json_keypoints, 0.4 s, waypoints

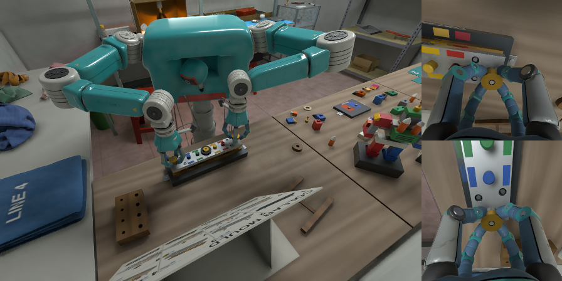R 444 -130 82, 1 1 -100, 89 -46 1, 23, tips 0 -18 122, 18 0 122, 0 18 122, -18 0 122. L 359 105 82, 1 0 -100, -96 28 -1, 23, tips 0 19 122, 18 0 122, 0 -18 122, -18 0 123. Base. Camera 896 -35 576, -73 6 -68, 11 99 -3
{"right": {"points": [441.8, -130.9, 202.0, 424.7, -119.6, 81.8, 462.5, -139.4, 82.1], "thumb": [0.0, -17.9, 122.3], "index": [17.6, 0.0, 122.5], "middle": [0.0, 18.1, 121.9], "ring": [-18.4, 0.0, 121.9]}, "left": {"points": [357.3, 105.2, 202.2, 338.2, 111.3, 81.9, 379.6, 99.4, 82.4], "thumb": [0.0, 18.9, 122.1], "index": [18.2, 0.0, 122.2], "middle": [0.0, -17.5, 121.9], "ring": [-18.0, 0.0, 122.6]}, "base": [0.0, 0.0, 0.000]}

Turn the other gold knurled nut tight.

{"right": {"points": [441.7, -131.4, 202.6, 440.1, -117.0, 82.6, 446.9, -143.9, 82.5], "thumb": [0.0, -3.5, 114.8], "index": [-3.2, 0.0, 111.0], "middle": [0.0, -0.7, 111.4], "ring": [1.4, 0.0, 111.0]}, "left": {"points": [357.4, 104.4, 202.7, 352.6, 117.0, 82.7, 364.8, 91.9, 82.8], "thumb": [0.0, 9.9, 118.1], "index": [4.2, 0.0, 115.2], "middle": [0.0, -4.4, 115.9], "ring": [-2.9, 0.0, 115.5]}, "base": [-0.1, 0.0, 0.000]}
